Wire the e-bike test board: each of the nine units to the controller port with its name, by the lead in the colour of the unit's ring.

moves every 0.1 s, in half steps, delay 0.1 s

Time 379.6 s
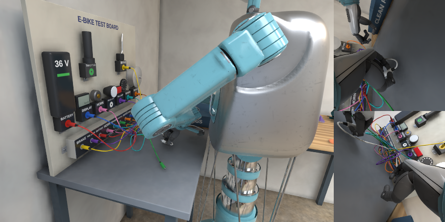C517 R500592502456588515417466456012t517528606i517566608m506544574e612560500 L504603449464593493519500402000t516464605i519444608m507455563e494539366

L498508499507500468500
L498510499505500475500
L500514500504500483500
L500514500
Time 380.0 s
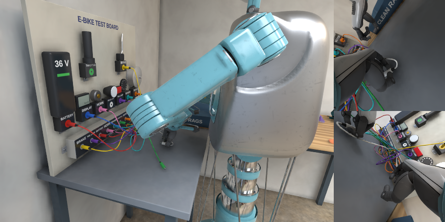C517 R500592502456588515417466456012t517528606i517566608m506544574e612560500 L504605450479598496519500402000t516464605i519444608m507455563e493537362

L500514500
L500510500
Lt505479487i505521484
L500506500498500499500t505477485i505523482
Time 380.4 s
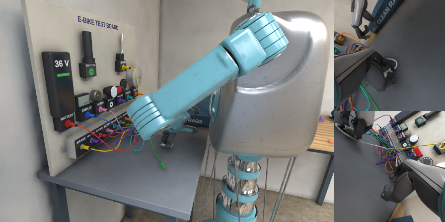C517 R500592501456588515417466456012t517528606i517566608m506544574e612560500 L504606450479598497519501402000t516464605i519444608m507455563e493537362

Li505523483
hold
Lt505478487i505522484
Lt504482490i504518487m500500499
L501506498499500502500t504486493i503515491
L501506498497500512500t503490496i502511494
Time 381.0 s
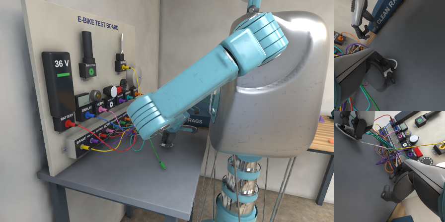C517 R500592501456588515417466456012t517528606i517566608m506544574e612560500 L504606450480598497519501402000t516464605i519444608m507455562e493537362

L503506499494500523500t503492497i502509495e508512520
L503506499493500532500t502493498i501508496
L503506499492500536500t502494498i501507496
L501506498491500538500t502495498i501506497m500500501
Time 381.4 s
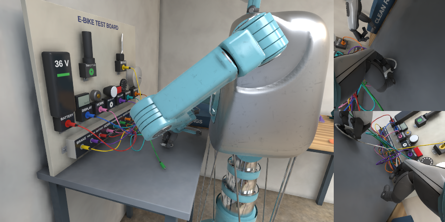C517 R500592501456588515417466456012t517528606i517566608m506544574e612561500 L504605450457590493519501402001t516465606i518444608m507455562e495540366

L501506498491498538500t502495499
L500506500494498534500i501506498
L500506500494500527500t502496499m500500501e514512529
L498506499496500517500
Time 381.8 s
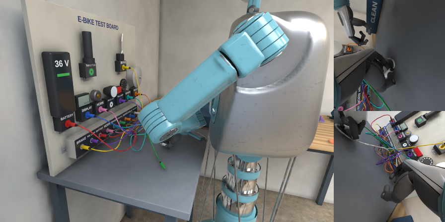C517 R501592501456588515417466456012t517528606i517566608m506544574e611561500 L503605450440579489519501402001t516466606i519444608m507455563e499544372

L498506499i501505498m500500501
Lm500500502
hold
Lt502493498i501507497m500501502
Lt503486493i502514492m500501502
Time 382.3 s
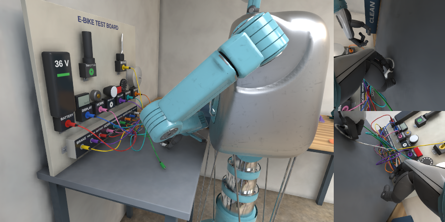C517 R500592501456588515417466456012t517528606i517566608m506544574e611561500 L503605450438578489519501402001t516466606i519444608m507455565e499544372

Lt504478487i504520486m500500501
Lt505475484i505523482m500500499
L499504497m500499498
L499498497m500500497
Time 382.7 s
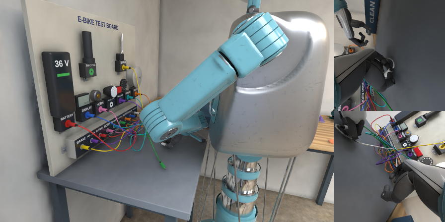C517 R500592501456588515417466456012t517528606i517566608m506544574e612561500 L503605450439578489519501402000t515464605i519444608m507456566e499544372

L499490497t506477486i505523483
L496478499
L492468502499502502500t505480489i504520486m500499499
L483450503499506502500t504484491i503517488m500499498
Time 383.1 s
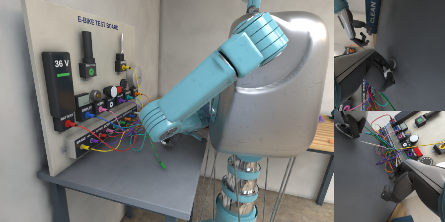C517 R500592501456588515417466456012t517528606i517566608m506544574e612561500 L502601449438578489519500402000t515464605i519444609m507455563e498543372

L476434503500508500500t504486493i503514491e464458492
L462424506500510500500
L451422508500512500500t504486493m500500501
L443428510498516499500
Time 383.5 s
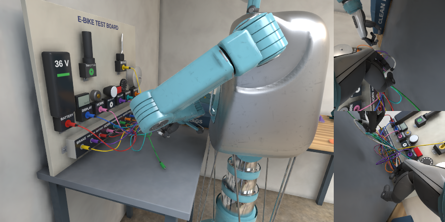C517 R500592502456588515417466456012t517528606i517566608m506544574e612561500 L496588451437578493512500401000t516465606i518444609m507455561e489533369

L434434511498520499500
L426442513501522498500t504484491i504517489e462424467
L422448512501522498500t504481489i504519487
L419450513500522500500t505479488i505520485
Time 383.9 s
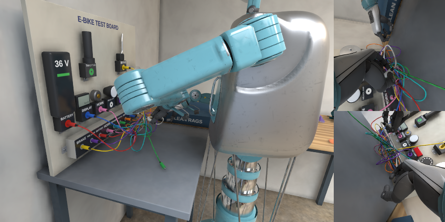C517 R500592501456588515417466456012t517528606i517566608m506544574e612561500 L480573454438578503496500400000t516465606i518444609m507455563e482517362

L419450513500524500500t505477486i505522483
L419452513499524497500t505476485i505523482
L419456513499522497500e486420495
L419468515498520492500t505477485
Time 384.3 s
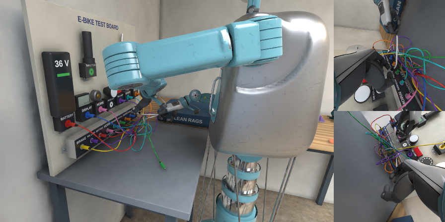C517 R500592501456588515417466456012t517528606i517566608m506544574e612561500 L462563457440579513479499402000t515464605i519444609m507455563e478502359

L424484516496516485500
L437500515496510481500
L454510515498504482500e501450552
L476508508498500489500
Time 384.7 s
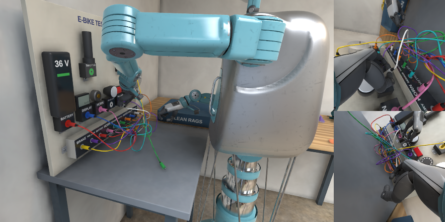C517 R500592502456588515417466456012t517528606i517566608m506544574e612560500 L450562460449585515471500404000t515464605i519444609m507455563e477487368

L493504503
hold
hold
hold
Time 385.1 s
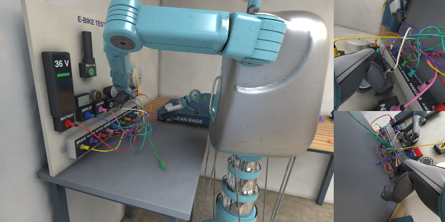C517 R500592501456588515417466456012t517528606i517566608m506544574e612560500 L448563460452587515471500404000t514464605i519444609m507455563e477486370

hold
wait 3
L500506500500490500500
L496512502500480500500
L492514502500474500500
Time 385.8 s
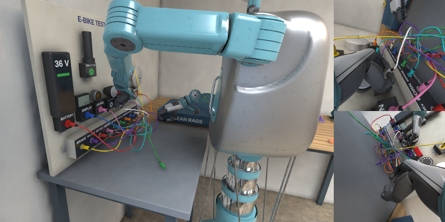C517 R500592501456588515417466456012t517528606i517566608m506544574e612560500 L448564460451587511477500403000t514464605i519444609m507455563e477489369

L492510502500476500500
L494506501500486500500
hold
hold
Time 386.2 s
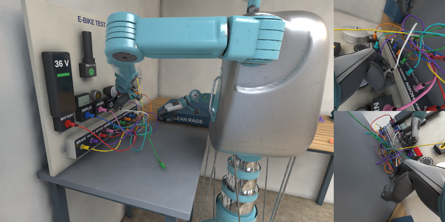C517 R500592502456588515417466456012t517528606i517566608m506544574e612560500 L447565460450587506488500401000t514464605i519444609m507455563e477493369

hold
L497500501
L493498503
L491498503
L493500503
L493500503
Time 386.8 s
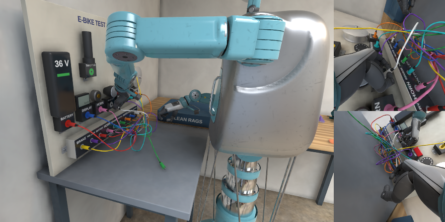C517 R500592502456588515417466456012t517528606i517566608m506544574e612560500 L445565461450587506488500401000t514464605i519444609m507455563e477493370

L493500503
L494496501502500504500
L496492499502500508500
L496490499502498508500
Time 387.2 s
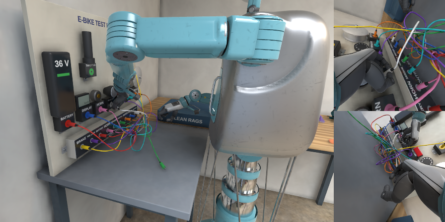C517 R500592501456588515417466456012t517528606i517566608m506544574e612560500 L445565461449586506488500401000t514464605i519444609m507455563e477493370

L496488499502498508500
L496488499502500508500
L494486498500500510500
L493484500500500510500
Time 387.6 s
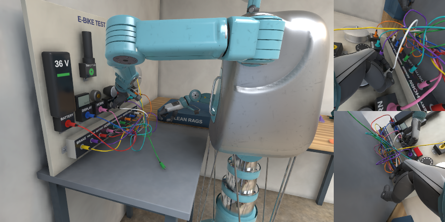C517 R500592502456588515417466456012t517528606i517566608m506544574e612560500 L445564461444583506488500401000t514464605i519444609m507455563e477495368

L492482502503500509500
L492484502503498507500t508478486i505524480
hold
hold
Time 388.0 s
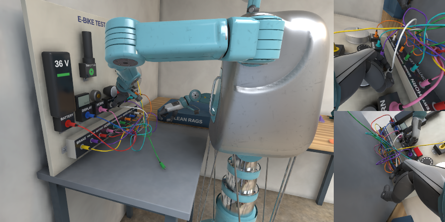C517 R500592502456588515417466456012t517528606i517566608m506544574e612560500 L444563461441581506489500401000t513463605i519444610m507455563e477496368

hold
hold
hold
L499490502
L502492501
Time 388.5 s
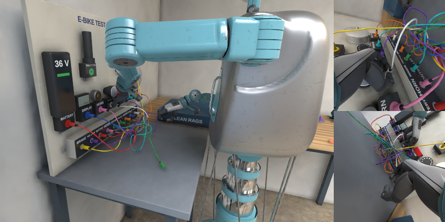C517 R500592502456588515417466456012t517528606i517566608m506544574e612560500 L444563461441581506489500401000t513463605i519444610m507455563e477496368

L502490504
L501490503
L498490503
L493492503
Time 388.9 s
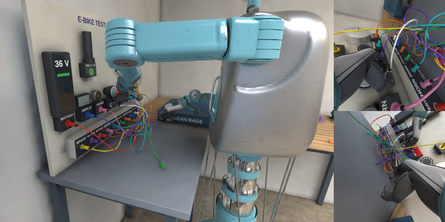C517 R500592501456588515417466456012t517528606i517566608m506544574e612560500 L444562461441580507489500401000t513464605i519444610m507455563e477496368

L489494502
L487494501
L480492501501500503500
L474490502
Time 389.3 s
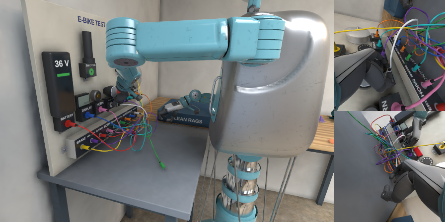C517 R501592501456588515417466456012t517528606i517566608m506544574e612560500 L444562462441581507489500401000t514464605i519444610m507455563e477496368

L476490500
hold
hold
L478490497
L476490496
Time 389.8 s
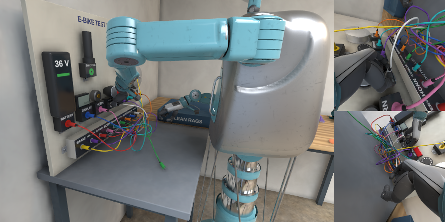C517 R501592501456588515417466456012t517528606i517566608m506544574e612560500 L443562462441581507488500401000t515464605i519444610m507455563e477495369

L476488496
L478486497
L478486500
L479488503
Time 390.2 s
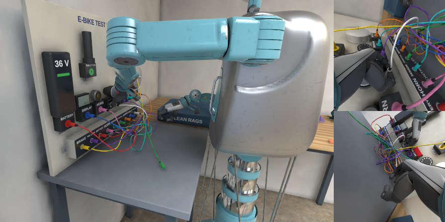C517 R501592502456588515417466456012t517528606i517566608m506544574e612560500 L443563462441581507488500401000t515464605i519444610m507455563e477495369

L479490503
L478492500
hold
L479494495
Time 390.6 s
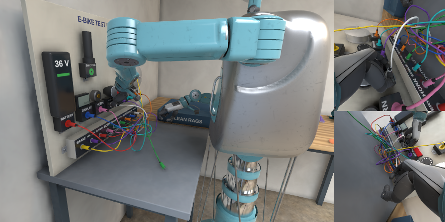C517 R501592501456588515417466456012t517528606i517566608m506544574e612560500 L443563462441580507488500401000t516464605i519444609m507455563e477496369

L477492494
L477490494
hold
L478488497
L479488498
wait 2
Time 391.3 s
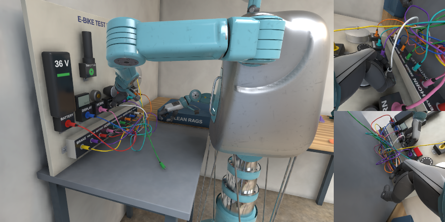C517 R501592502456588515417466456012t517528606i517566608m506544574e612560500 L443563462441580507488500401000t515464605i519444609m507455563e477496369

L489494498
L498498499
L503500499e499496502
L504500501e499494502
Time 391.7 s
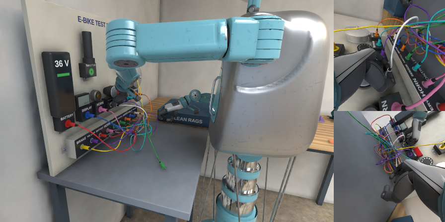C517 R500592501456588515417466455012t517528606i517566608m506544574e611560500 L443563462440580507489500401000t515464605i519444609m507455563e477496369

L503498499e500498500
Lt505482490i504519487
L500498500t502494497i501507496
Lt500501500i501500500
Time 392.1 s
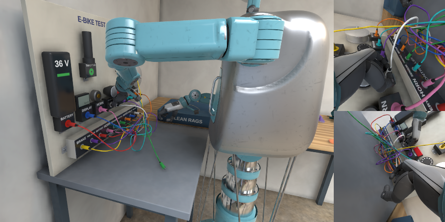C517 R500592502456588515417466456012t517528606i517566608m506544574e611560500 L443563462440580507489500401000t514464605i519444610m507455563e477496369

Lt500501500i500499500
Lt501502500i500499499
Lt500503500i499498499
Lt500506501i499494499m500501502
Lt502510501i499490498m500501505
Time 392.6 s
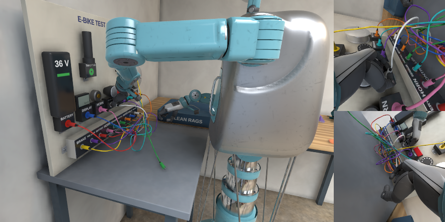C517 R500592502456588515417466456012t517528606i517566608m506544574e612560500 L443562462440580507489500401005t514467605i519441609m507455563e477496369

Lt502506501i499493499m500500506
Lt502501500i499497499m500500506
R499498502 L503498499t502497500i500501500m500500506
R499484509502490494500 L512484496t501498500i500501500m500501505
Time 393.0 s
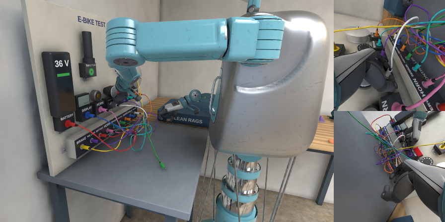C517 R500592502456588515417466456012t517528606i517566608m506544574e611560500 L443563462440580507489500401014t516474606i517433608m507455570e477496369

R499468516503480488500 L523470491t501499500
R499454523505474482500 L535464485498492499500
R500450524506472480500e459470593 L543468476499482497500
R499448526507470478500 L547484469501472496500
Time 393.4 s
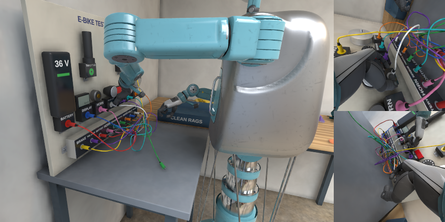C517 R500585505463592512422475443012t517528606i517566608m506544574e605556516 L449557459440580504493500400012t517472606i517434608m507456574e477493364

R499450526509470480500 L545500465501466496500
R499448526509470480500 L544508467501464496500m500500501
R501448527511470481500 L542510466501462496500e501514506
R501448527511470481500 L542512466499462494500
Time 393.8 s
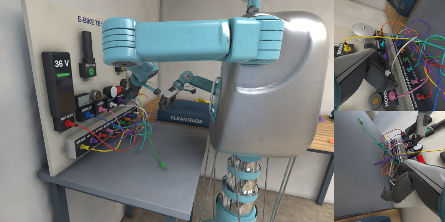C517 R501575511474596511434491426012t517528606i517566608m506544574e594547531 L459556452444582491517501402012t517472606i517434608m507456574e477497363

R499448526512470482500 L542512466500464493500
R499448526514472483500 L540514466502464494500
R499446526514472483500 L538512465502462497500
R499446526516472484500 L539514468502462497500
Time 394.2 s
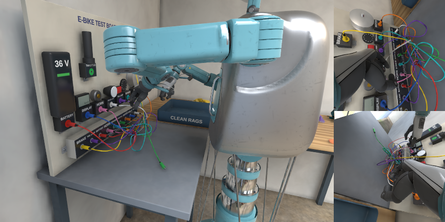C517 R501563516484597516451507413012t517528606i517566608m506544574e582538540 L468559444452585477543500410012t517472606i517434608m507456574e478502366

R499446526517470485500 L536516469501464496500e504522519
R500448524517470485500 L536518469501464496500e504522519
R500448524518472488500e457444524 L534520468503464495500e505528518
R500452524517476490500e469438527 L534520468503462495500
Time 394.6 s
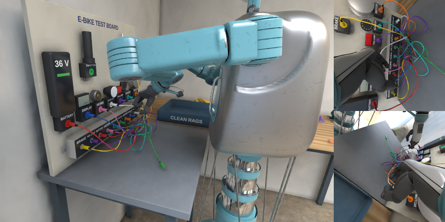C517 R502552522490596526473522406012t517528606i517566608m506544574e571528545 L476563437462586467566500425012t517472606i517434608m507456574e479507369

R503460521513480492500e478448521 L533520469502462497500
R499478512508488496500e486472510 L533520469504464498500
R499494504 L530522470504464498500e508526513
L529524469504464498500e506512516
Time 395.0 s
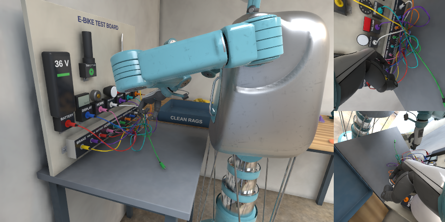C517 R502545526491594533486531406012t517528606i517566608m506544574e568521548 L483567429474589461584501446012t517472606i517434608m507456574e481514372

L529526471502464497500e501496523
L529526471505464496500e498482525
L525526471504462498500e496478527
L525528471504462498500e499484523
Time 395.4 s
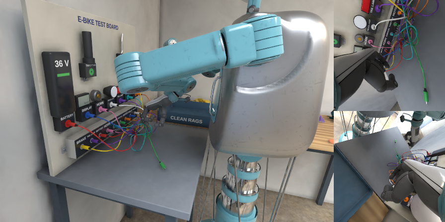C517 R502545526491594533485531406012t517528606i517566608m506544574e568521548 L490573423487590459595500470012t517472606i517434608m507456574e481512377

L525530471506462499500e502492518
L524530472506464499500e504502512
L521530473506464499500e504510508
L521532473506464499500e505518503
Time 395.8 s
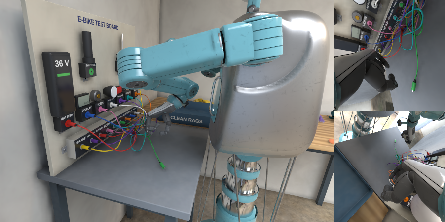C517 R502545526491594533485531406012t517528606i517566608m506544574e568521548 L496579417499592460600500497012t517472606i517434608m507456574e481512379

L521534473504462501500e507522497
L521536473504462501500e507528493
L518534474504464501500e508530488
L516532477504470501500e507528486
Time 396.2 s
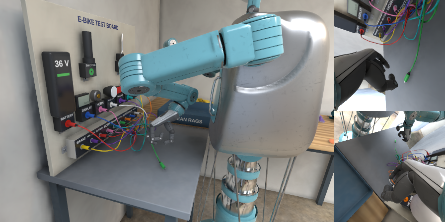C517 R502545526491594533485531406012t517528606i517566608m506544574e568522548 L500587411509593465597500524012t517472606i517434608m507456574e483518378

L512526482504476501500
L507514490502486501500
L502504497500494500500
hold
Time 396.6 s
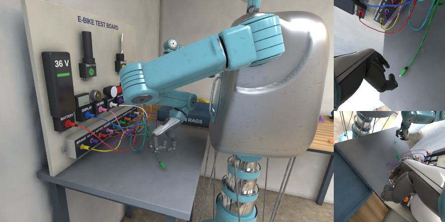C517 R502545526491594533485531406012t517528606i517566608m506544574e568521548 L503591408513594468592500539012t517472606i517434608m507456574e484521376

hold
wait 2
L497500501
hold
hold
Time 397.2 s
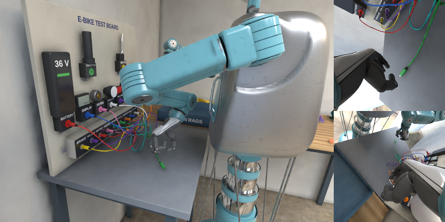C517 R502545526491594533485531406012t517528606i517566608m506544574e568521548 L502591408513594468592500539012t517472606i517434608m507456574e484521376

hold
L496520502494498498500
L492544504489498495500
L491558506486496493500
L494560505486496495500
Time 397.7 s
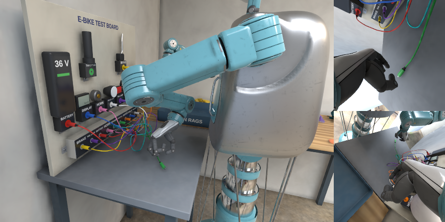C517 R502545526491594533485531406012t517528606i517566608m506544574e568521548 L501597409516592463592500540012t517472606i517434608m507456574e486524379

L496548502492498497500
L499532502
L500516500500500500500
L500506500
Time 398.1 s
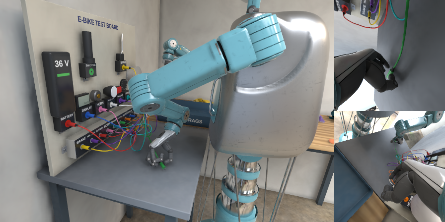C517 R502545526491594533485531406012t517528606i517566608m506544574e568521548 L501606409519589459591500541012t517472606i517434608m507456574e489528381

hold
Lt500497500i500502500
Lt500495500i500505500
hold
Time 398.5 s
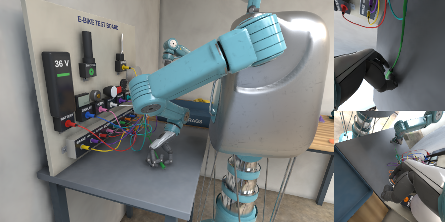C517 R502545526491594533485531406012t517528606i517566608m506544574e568521548 L501606409518589459591501541007t517469606i518436607m507456574e489528381

hold
Li500504501
Lt500499500i500504501
Lt500498500i500504501
